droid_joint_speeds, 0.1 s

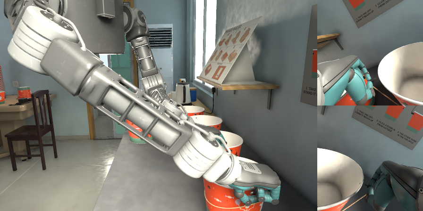R joints 64 28 -106 53 4 10 86, 674 -139 127, 17 28 -94, 79 53 30, 0, tips 18 38 105, 19 54 108, 7 45 63, -10 43 56. L joints 19 0 -54 75 -39 -91 103, 517 43 127, 29 13 -95, -63 -72 -29, 0, tips 17 -38 105, 19 -55 108, 6 -45 62, -10 -43 56. Torso joints 556. Base. Camera 703 -621 453, -51 83 -21, 85 52 -2

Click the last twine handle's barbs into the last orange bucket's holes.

[-0.03, -0.02, 0.03, -0.02, 0.00, 0.00, -0.02, 1.00, 0.000, 0.000, 0.000, 0.000, 0.000, 0.000, 0.000, 0.000, 0.000, 0.000, 0.000, 0.000, 0.01, -0.02, 0.00, -0.07, 0.00, 0.04, 0.03, 1.00, 0.000, 0.000, 0.000, 0.000, 0.000, 0.000, 0.000, 0.000, 0.000, 0.000, 0.000, 0.000, 0.000, 0.000, 0.000, 0.00]
